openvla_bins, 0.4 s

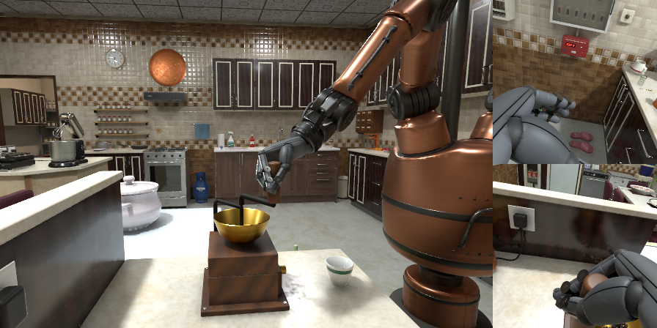R 44 42 498, -15 85 -50, -97 -3 25, 0, tips 15 38 103, 23 41 105, 6 37 102, -9 36 45. L 769 -150 472, -74 59 -32, -52 -20 83, 81, tips 13 10 103, 18 -89 104, 3 -89 105, -11 -90 102. Camera 1264, 0 -99 -13

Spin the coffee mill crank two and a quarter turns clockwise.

75 130 116 128 128 128 0 128 129 128 128 128 128 128 128 128 128 128 128 128 128 128 128 128 128 255 128 128 128 128 128 128 128 128 128 128 128 128
